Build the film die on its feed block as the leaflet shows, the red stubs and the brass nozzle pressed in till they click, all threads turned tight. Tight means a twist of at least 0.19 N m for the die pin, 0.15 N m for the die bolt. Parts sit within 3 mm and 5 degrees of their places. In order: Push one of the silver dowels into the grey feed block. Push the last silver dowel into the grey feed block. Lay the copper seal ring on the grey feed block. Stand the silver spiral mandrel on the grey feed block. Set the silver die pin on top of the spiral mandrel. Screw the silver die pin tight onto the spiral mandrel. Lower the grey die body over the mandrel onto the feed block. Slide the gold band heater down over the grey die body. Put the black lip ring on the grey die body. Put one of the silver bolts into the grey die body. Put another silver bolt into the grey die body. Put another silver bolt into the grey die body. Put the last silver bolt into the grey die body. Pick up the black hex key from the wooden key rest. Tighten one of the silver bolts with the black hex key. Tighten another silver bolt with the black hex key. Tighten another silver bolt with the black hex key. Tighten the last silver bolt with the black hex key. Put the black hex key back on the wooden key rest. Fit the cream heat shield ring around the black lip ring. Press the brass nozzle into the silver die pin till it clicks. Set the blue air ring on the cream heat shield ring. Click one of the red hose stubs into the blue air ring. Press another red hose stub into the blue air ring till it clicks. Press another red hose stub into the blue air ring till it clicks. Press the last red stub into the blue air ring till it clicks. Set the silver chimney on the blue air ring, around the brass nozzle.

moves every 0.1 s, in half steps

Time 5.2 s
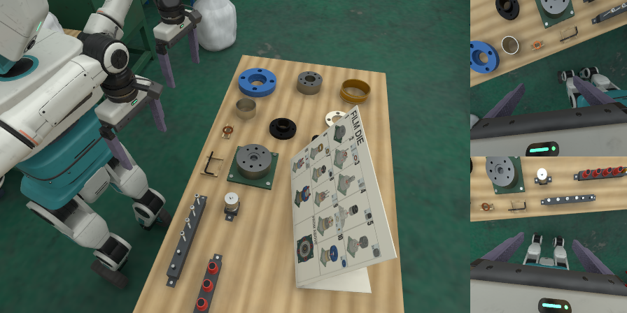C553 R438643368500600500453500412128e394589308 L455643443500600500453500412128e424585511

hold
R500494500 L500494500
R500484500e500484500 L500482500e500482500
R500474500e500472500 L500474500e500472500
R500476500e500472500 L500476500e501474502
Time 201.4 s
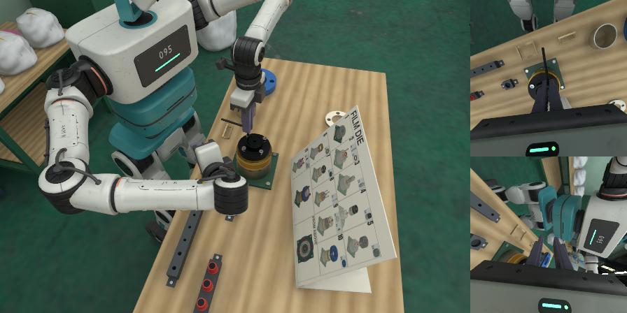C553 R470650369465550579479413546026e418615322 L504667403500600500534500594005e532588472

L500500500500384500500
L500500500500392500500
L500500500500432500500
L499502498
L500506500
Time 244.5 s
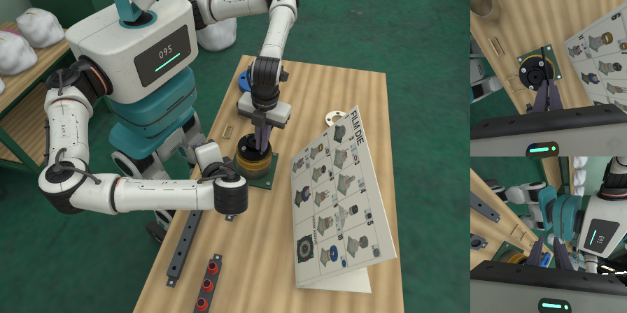C553 R470650369465550579479414546026e418615322 L514669386501600500583499444005e529594460

L497502499500620500500
L497502499501620502500
L497502499501618502500
L497502499501618502500
L498502501500620500500
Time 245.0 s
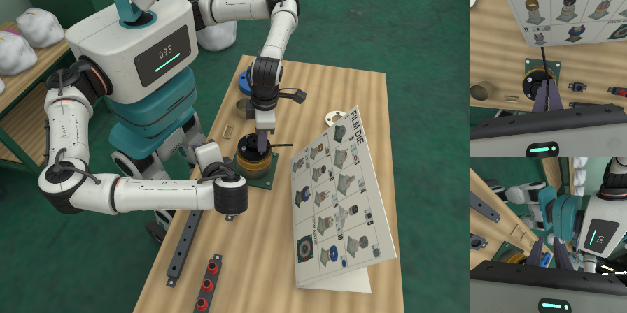C553 R470650369465550579479414546026e418615322 L514669386500600500488500401005e531599459

L498502501501620502500e504512502
L498502501501618502500
L498502501501618502500
L498502501500618500500
L498502501500618500500
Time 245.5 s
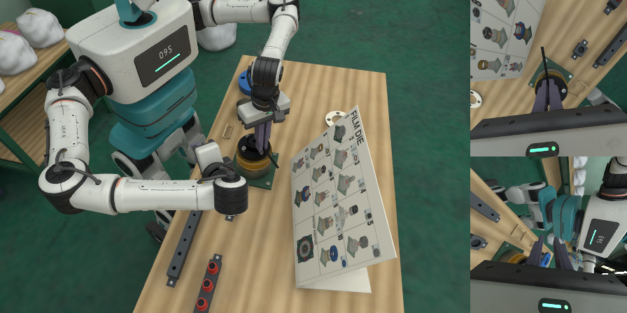C553 R470650369465550579479414546026e418615322 L514669387500600500406500467005e532603459

L498502501500608500500
L500498500501564502500e500500500
L500494500501518502500
L498490501500496500500
L498488501499484498500
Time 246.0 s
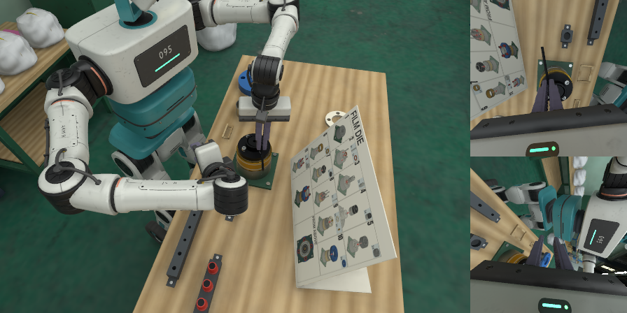C553 R470650369465550579479413546026e418615322 L514668387500600500400500502005e532604459

L498492501500446500500
L500496500500406500500
L502500499500388500500
L499500498500384500500
L499500498498384501500e497484502
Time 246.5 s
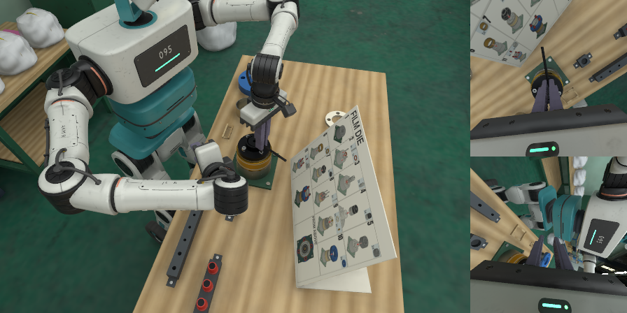C553 R470650369465550579479413546026e418615322 L514668386500600500437500422005e532601459

L500500500498384501500
L500498500500384500500
L500500500500384500500
L502500499500384500500e494478501
L500500500500384500500
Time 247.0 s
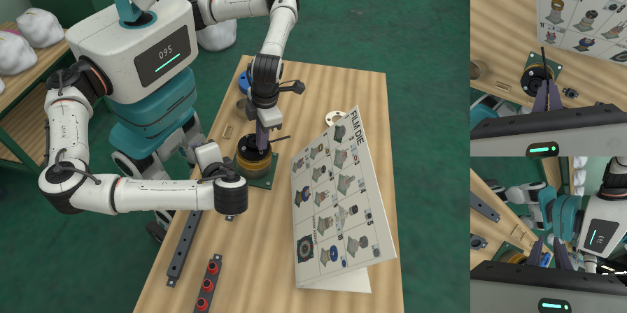C553 R470650369465550579479413546026e418615322 L514668386500600500540500408005e530597460

L500498500500384500500
L499500498498386501500
L502500499500386500500
L502500499500384500500
L500500500500384500500e490476499
